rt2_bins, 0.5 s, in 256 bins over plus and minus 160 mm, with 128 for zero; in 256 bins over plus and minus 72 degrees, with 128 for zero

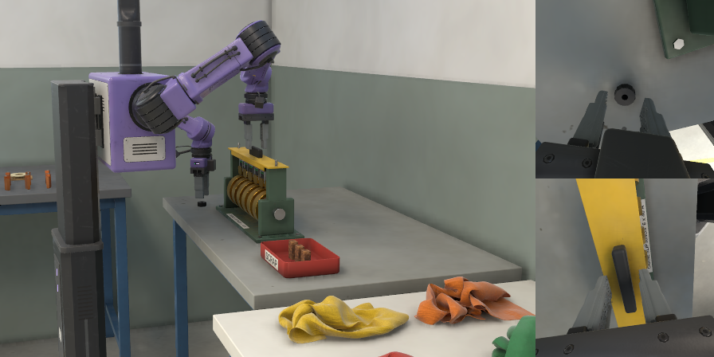R 418 8 1059, 0 0 -100, -100 7 0, 36. L 340 312 863, 0 0 -100, -56 -83 0, 44. Base. Camera -384 -2103 1356, 36 92 -17, 93 -37 0

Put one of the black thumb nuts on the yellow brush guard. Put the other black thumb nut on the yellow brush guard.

0 111 55 138 128 128 128 135 128 128 128 128 128 128 137 128 128 128
